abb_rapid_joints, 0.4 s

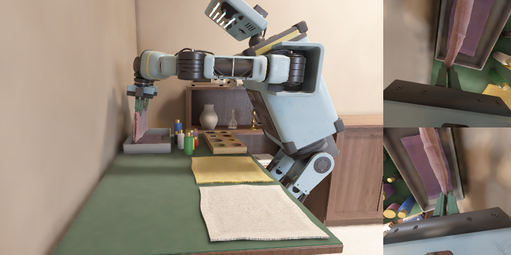R joints 129 19 -109 69 101 -74 -45, 644 -133 177, 15 1 -99, 99 5 15, 6. L joints 118 7 -89 61 -96 87 -34, 635 40 178, 15 1 -99, -99 -6 -15, 5. Torso joints 409. Base. Camera 393 1109 338, 0 -98 -21, -100 0 0
T_ROB_R: MoveAbsJ [129.3,19.3,-109.3,69.0,100.6,-74.4,-45.3], vmax, fine, tool0;
T_ROB_R: g_MoveTo 5.7;
T_ROB_L: MoveAbsJ [118.3,7.5,-89.0,60.6,-96.2,87.4,-33.5], vmax, fine, tool0;
T_ROB_L: g_MoveTo 5.4;
Set_torso [409.0];
Set_base [0.0,0.0,0.0];

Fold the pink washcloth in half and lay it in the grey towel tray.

T_ROB_R: MoveAbsJ [127.7,20.4,-108.8,65.8,98.4,-71.8,-50.1], vmax, fine, tool0;
T_ROB_R: g_MoveTo 7.2;
T_ROB_L: MoveAbsJ [118.0,2.4,-89.9,53.7,-98.7,84.5,-33.9], vmax, fine, tool0;
T_ROB_L: g_MoveTo 6.9;
Set_base [0.0,0.1,0.0];
